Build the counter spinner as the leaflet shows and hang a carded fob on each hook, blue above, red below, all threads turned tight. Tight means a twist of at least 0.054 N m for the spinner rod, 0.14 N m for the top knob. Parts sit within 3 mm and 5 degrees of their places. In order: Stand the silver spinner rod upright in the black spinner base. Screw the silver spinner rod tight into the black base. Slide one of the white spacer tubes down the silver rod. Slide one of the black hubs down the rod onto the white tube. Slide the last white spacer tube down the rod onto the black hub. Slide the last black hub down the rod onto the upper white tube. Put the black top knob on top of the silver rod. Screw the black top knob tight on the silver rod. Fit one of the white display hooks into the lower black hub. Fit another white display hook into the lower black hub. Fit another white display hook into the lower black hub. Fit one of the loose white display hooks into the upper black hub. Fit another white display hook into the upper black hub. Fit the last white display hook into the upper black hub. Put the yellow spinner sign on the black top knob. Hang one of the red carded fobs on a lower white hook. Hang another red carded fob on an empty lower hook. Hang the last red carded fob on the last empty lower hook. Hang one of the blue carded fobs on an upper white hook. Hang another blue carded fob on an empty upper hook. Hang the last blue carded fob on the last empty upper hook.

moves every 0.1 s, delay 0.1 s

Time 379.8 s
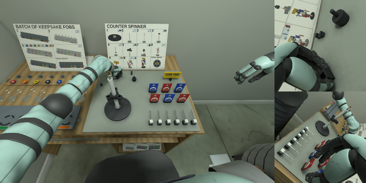C552 R599568319500600500400500499030t513518604i520561605m505561605e628524250 L468630384488599511432500426016t512477605i520448606m505448605e433577295 E490548

L499489499
L499479497501501500500t502484495i498509497m500508497
L497470491501503500500
L494463483500505500500
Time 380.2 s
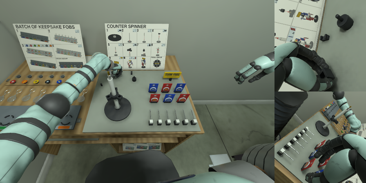C552 R599569319500600500400500499030t513518604i520561605m505561605e628524250 L468622383488598513431501428015t512476604i520449606m506448605e428577294 E490548

L491455476499507500500
L490450471499509500500
L490448469500510500500
L491449468499511500500
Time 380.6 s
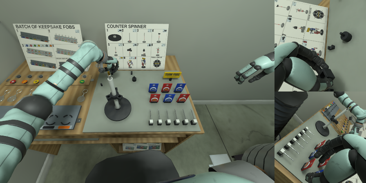C552 R599568319500600500400500499030t513518604i520561605m505561605e628524250 L464602372489598515423501437015t513476604i520449606m506448605e414575291 E490548

L492450467499511500500
L494450466499511500500
L495451464498512500500
L497452462498513499500
